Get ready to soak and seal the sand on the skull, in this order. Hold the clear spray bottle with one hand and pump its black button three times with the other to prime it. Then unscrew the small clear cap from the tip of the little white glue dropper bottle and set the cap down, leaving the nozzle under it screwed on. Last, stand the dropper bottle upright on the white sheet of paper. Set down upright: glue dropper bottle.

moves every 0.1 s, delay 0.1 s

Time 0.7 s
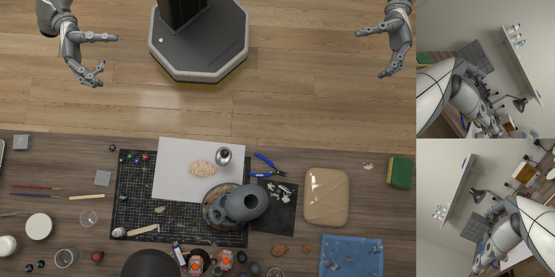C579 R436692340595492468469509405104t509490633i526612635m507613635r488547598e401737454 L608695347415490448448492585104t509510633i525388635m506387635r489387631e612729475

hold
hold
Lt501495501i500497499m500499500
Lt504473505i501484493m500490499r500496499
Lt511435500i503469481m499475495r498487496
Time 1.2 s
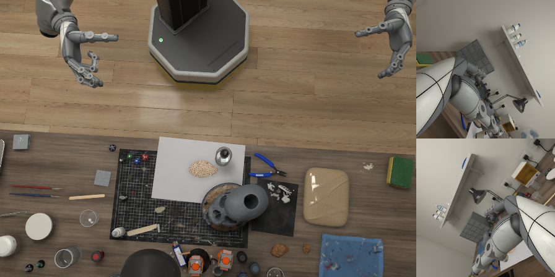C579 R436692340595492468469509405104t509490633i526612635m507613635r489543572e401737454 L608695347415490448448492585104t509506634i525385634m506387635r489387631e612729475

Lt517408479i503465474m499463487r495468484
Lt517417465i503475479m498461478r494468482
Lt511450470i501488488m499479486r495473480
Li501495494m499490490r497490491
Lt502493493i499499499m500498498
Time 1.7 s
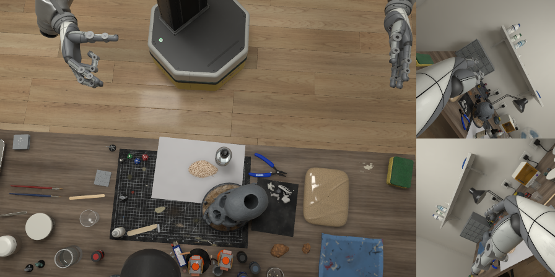C579 R436692340595492468469509405104t509490633i526612635m507613635r489543572e401737454 L608695347415490448448492585040t529401607i528350610m505339616r482346609e612729475

Lt499505499i493522517m499520513r500512510
Lt497522497i490559528m499578519r503555522
Lt494543490i492587522m501607482r506597498
Lt494546485i497568507m503583450r507591455
Li501540498m502534452r505549442
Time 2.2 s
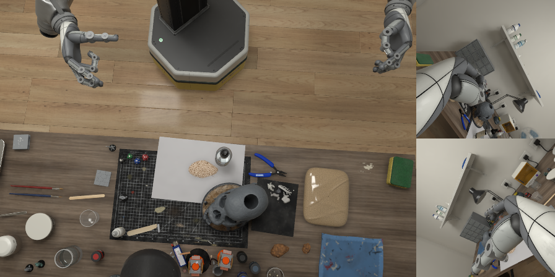C579 R436692340595492468469509405104t509490633i526612635m507613635r489543572e401737454 L608695347415490448448492585000t524431603i517417639m505437616r486430621e612729475

Lt499511489i501516497r502511464
Lm500501494
Lt500503498i500506498
R500501502 L500500502
R500504502e500505500 L499504502i501504499e500505500
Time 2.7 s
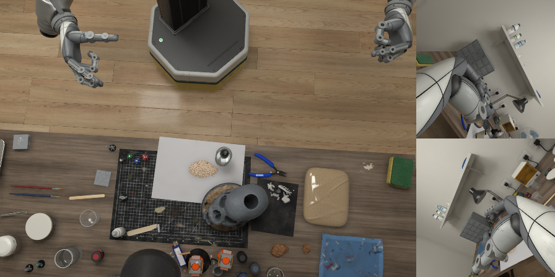C579 R436692340595492468469509405104t509490633i526612635m507613635r489543572e401737454 L608695347415490448448492585000t523451587i518446635m506453580r489457572e612729475

R500509501e499511499 L500509501e500511499
R499514501e499516499 L500514501e500515499
R499518501e500519499 L500518501e500518499
R500522501e502522500 L500522501e499521500
R500524501e503523501 L500524501e498522500
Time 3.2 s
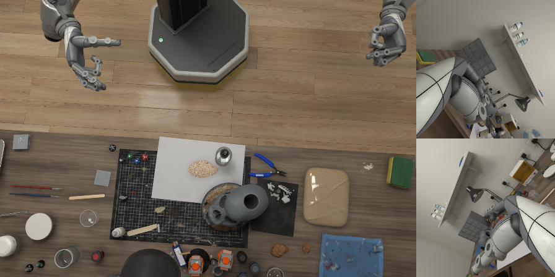C579 R435700340595492469469509405104t509490633i526612635m507613635r489543572e402744455 L608703347415490448448492585000t523452587i519448635m506453580r489457572e612735475

R500523501e503522501 L500523501e499522500
R500521502e501521500 L500521502e500521500
R500520502e499520500 L499519502e500521500
R499519501e499520500 L500519501e500520499
R499518501e499520499 L500519501e500519499
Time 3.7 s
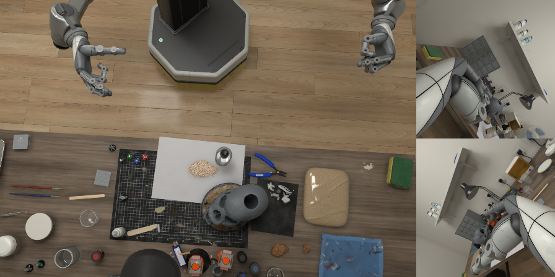C579 R436712340595492469469509405104t509490633i526612635m507613635r489543572e403756455 L608716347415490448448492585000t523452587i519448635m506453580r489457572e611747475

R500518501e499519499 L500518501e501519499
R500519501e499520500 L500519501e500520500
R500519501e499520500 L500519501e500520499
R500520501e500521500 L500520501e500520500
R500519501e500520500 L499518501e500520500
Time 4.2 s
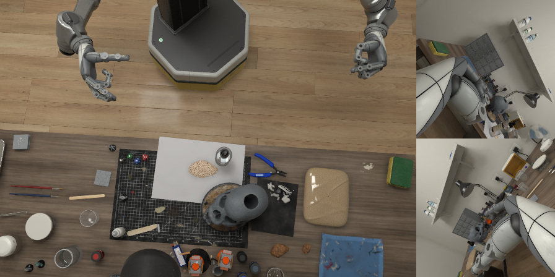C579 R436723340595492468469509405104t509490633i526612635m507613635r489543572e403767455 L608727347415490448448492585000t523452587i519448635m506453580r489457572e611758475

R500518501e499520499 L499517501e500520500
R499518501e499520499 L500518501e500520500
R499520501e500520500 L500520501e500520500
R500520501e500520500 L500520501e500520500
R500519502e499520500 L500519501e500520500
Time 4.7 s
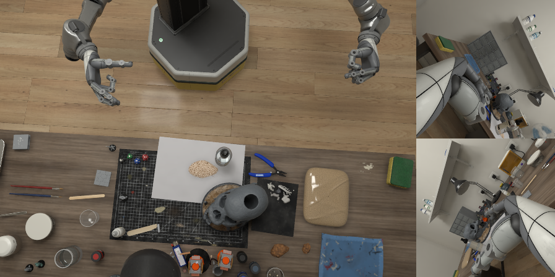C579 R435734340595492469469509405104t509490633i526612635m507613635r489543572e403778455 L608738347415490448448492585000t523452587i519448635m506453580r489457572e611769475

R500518502e499520500 L500519502e500521500
R500519501e500521499 L500519502e500521500
R500520501e500521499 L500519501e500520499
R500520501e499520500 L500519500e500520499
R500518501e497519499 L499518501e501520499
